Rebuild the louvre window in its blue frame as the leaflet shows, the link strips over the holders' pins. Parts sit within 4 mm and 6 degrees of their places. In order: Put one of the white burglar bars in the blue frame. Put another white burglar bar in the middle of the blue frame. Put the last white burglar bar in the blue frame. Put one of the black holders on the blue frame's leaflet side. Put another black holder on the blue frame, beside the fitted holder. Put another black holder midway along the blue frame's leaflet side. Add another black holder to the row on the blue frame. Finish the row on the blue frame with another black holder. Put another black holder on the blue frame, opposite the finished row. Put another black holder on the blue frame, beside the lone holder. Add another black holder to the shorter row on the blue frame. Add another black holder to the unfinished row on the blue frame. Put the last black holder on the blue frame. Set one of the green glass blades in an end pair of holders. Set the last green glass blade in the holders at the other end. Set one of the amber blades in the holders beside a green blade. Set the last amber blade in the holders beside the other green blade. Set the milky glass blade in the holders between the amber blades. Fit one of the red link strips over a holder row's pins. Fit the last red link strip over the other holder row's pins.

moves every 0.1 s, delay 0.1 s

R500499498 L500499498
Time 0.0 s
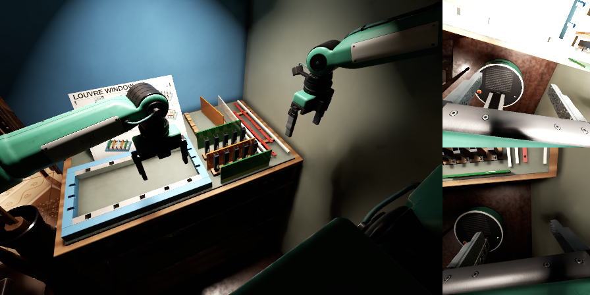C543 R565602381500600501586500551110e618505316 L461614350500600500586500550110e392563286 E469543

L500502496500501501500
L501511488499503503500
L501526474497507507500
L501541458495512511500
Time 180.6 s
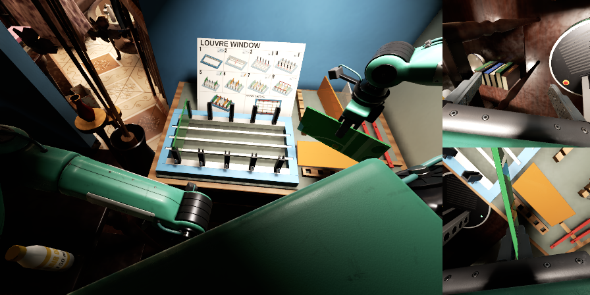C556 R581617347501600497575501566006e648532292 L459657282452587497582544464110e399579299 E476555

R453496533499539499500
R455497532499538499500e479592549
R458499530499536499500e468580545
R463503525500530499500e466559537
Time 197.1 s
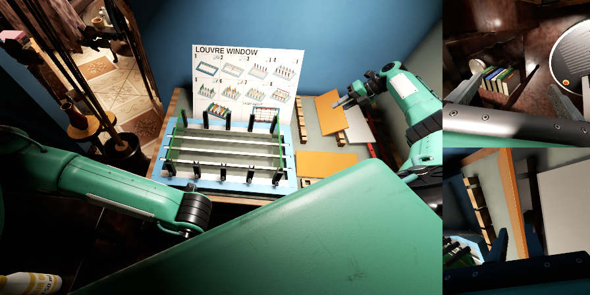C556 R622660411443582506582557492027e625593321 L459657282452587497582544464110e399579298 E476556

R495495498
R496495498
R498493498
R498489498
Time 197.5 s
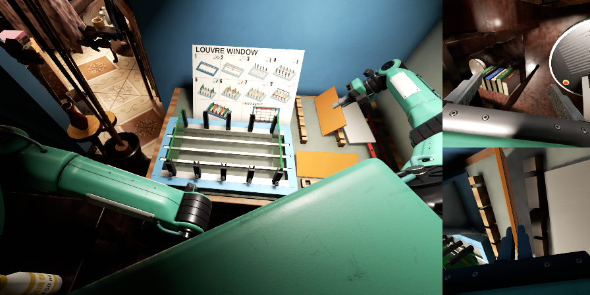C556 R621659411443582506582557492006e627593320 L459657282452587497582544464110e399579298 E476556

R499490498
hold
R499496498
hold
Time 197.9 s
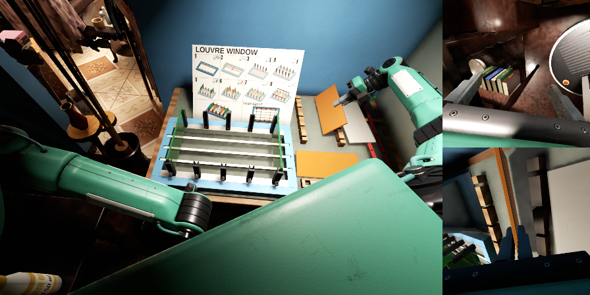C556 R621657411443582506582557492006e627592319 L459657282452587497582544464110e399579298 E476556

hold
hold
R500488498
R500478498
R499465497
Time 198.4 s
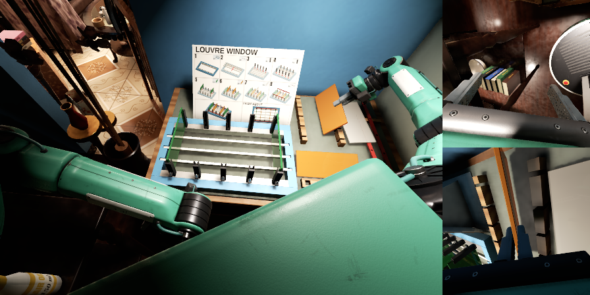C556 R621654411444582506582557492006e629590318 L459657282452587497582544464110e399579298 E476556

R498454497
R498444497
R497440496e512475497
R494439494500500500500e512473496
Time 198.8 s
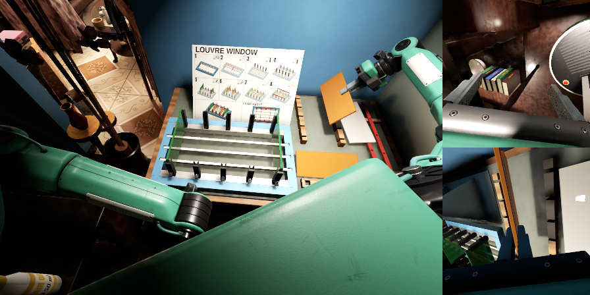C556 R620634411444582506582557492006e635580315 L459657282452587497582544464110e399579298 E476556

R491439493500500499500e510475496
R488440491e509476496
R484442489500500499500
R477450485500499497500
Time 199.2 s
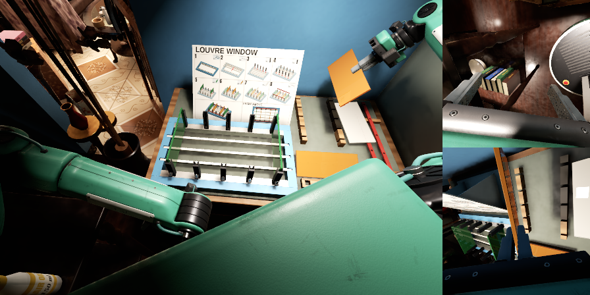C556 R616608408445583506583555492006e641568311 L459657282452587497582544464110e399579298 E476556

R470460481499499496500
R464477478499500496500
R459491475499500496500
R454501472499500495500
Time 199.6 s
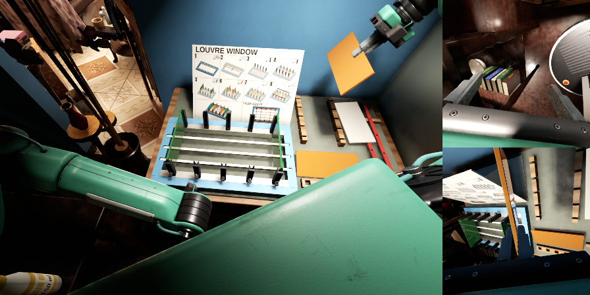C556 R602595401451587504587549491006e645555306 L459657282452587497582544464110e399579298 E476556

R450505471499500494500
R448506470499499494500
R447507472499499494500
R447507474499499494500
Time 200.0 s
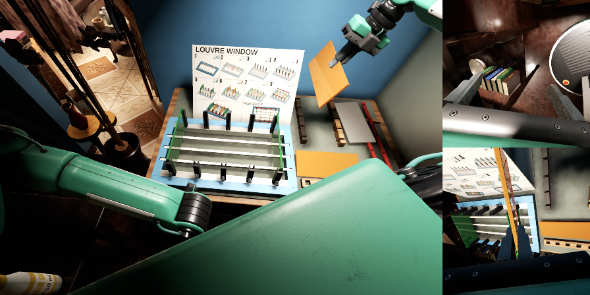C556 R580598389460592502591540491006e645555306 L459657282452587497582544464110e399579299 E476556

R447506475498499495500
R447505476498500495500
R446506478499500494500
R444506479499499494500
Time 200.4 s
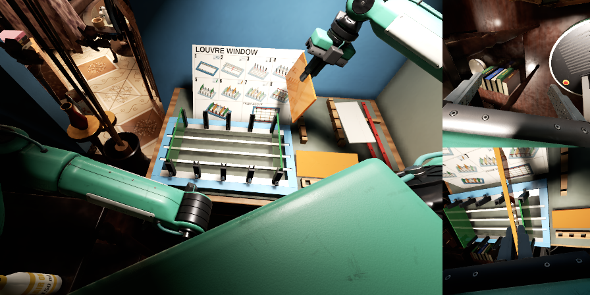C556 R554602378471596500595529490006e635576317 L459657282452587497582544464110e399579298 E476555

R444505480499499494500
R444505482499499494500e457520537
R444506484498499494500e458506537
R444506485498500494500e457495537
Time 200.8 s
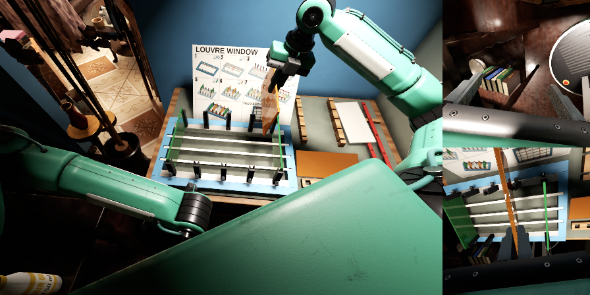C556 R529606371481598497598519490006e617586333 L460657282452587497582544464110e400579298 E476556

R443505486499500494500e455490536
R443505488499499494500e452490534
R444506488499499494500e447487532
R445507489499500495500e448484528
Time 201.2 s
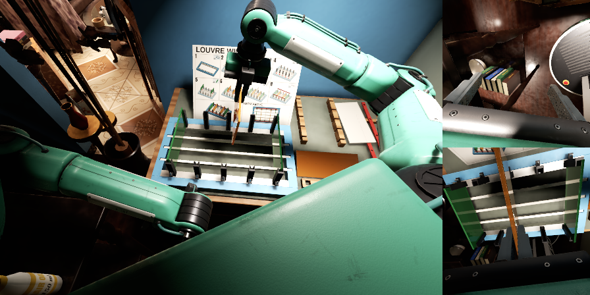C556 R505609366491600495599508491006e596581348 L460657282452587497582544464110e400579298 E476556

R448508490499500495500e447492522
R457512491499500496500e453497515
R467514492499500497500e466495510
R482514495e480496505
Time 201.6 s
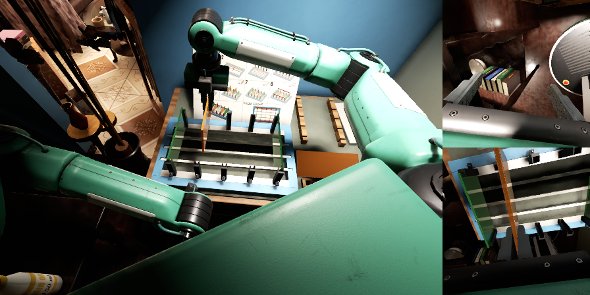C556 R487614363498600494600501490006e577578356 L460657282452587497582544464110e401579298 E476556

R493511497500500500500
R499506498
hold
hold
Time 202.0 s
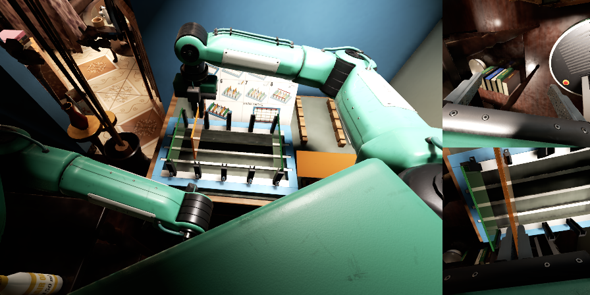C556 R484619362499600494600501490006e575579356 L460657282452587497582544464110e400579298 E476556

hold
R500498498500500499500
R500499498
R499507499499500500500
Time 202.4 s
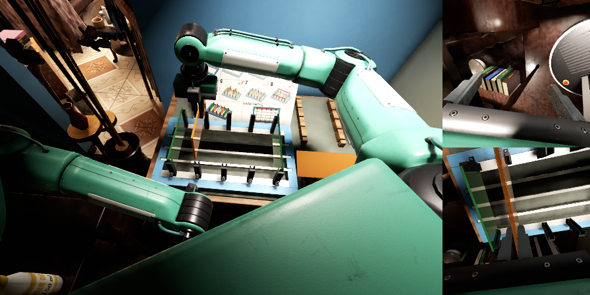C556 R484620362499600493600500490006e575579356 L460657282452587497582544464110e400579298 E476556

R499516499
R499515500
R500508501
R500505501
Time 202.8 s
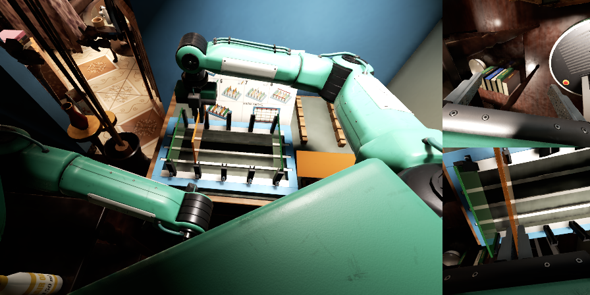C556 R484626363499600492600500490006e575582355 L460657282452587497582544464110e400579298 E476556

R500506501
R500508499501500500500
R499509497502500500500
R499513495504500499500
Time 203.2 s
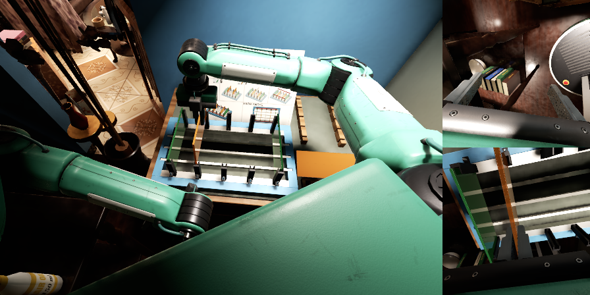C556 R484630363499600494600500490006e576583354 L460657282452587497582544464110e400579298 E476556

R499518494504500499500
R499521494503500500500
R500522496502500500500
R500521498
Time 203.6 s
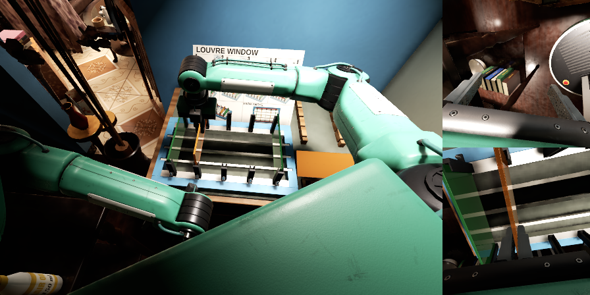C556 R484640362500600499600500490006e576588353 L460657282452587497582544464110e400579298 E476556

R499518499e498507498
R499512498e499503499
R500506498e499501500
R500502498
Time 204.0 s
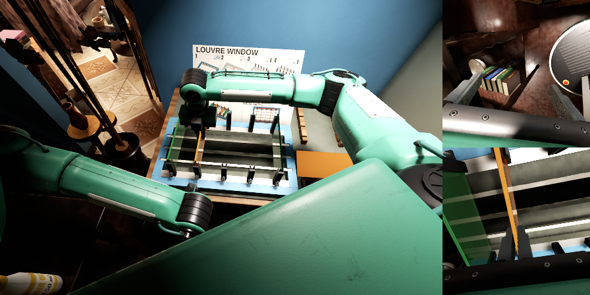C556 R484646362500600499600500490006e576590352 L460657282452587497582544464110e400579298 E476555

hold
hold
hold
R499500498499500500517
hold
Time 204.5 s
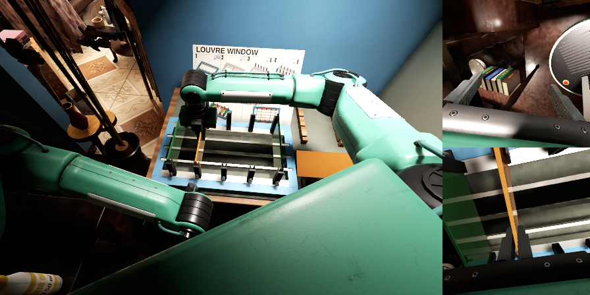C556 R483646362500600500600500490016e575590352 L460657282452587497582544464110e400579299 E476556

R500499499
hold
hold
hold
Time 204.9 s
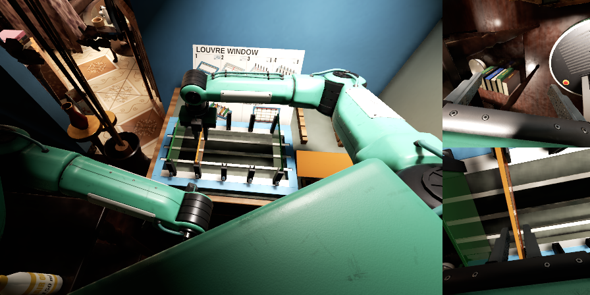C556 R483646362500600499600500491023e576590352 L460657282452587497582544464110e400579299 E476556

hold
hold
R500500499
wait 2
R500499499
hold
R500498499
R500490499
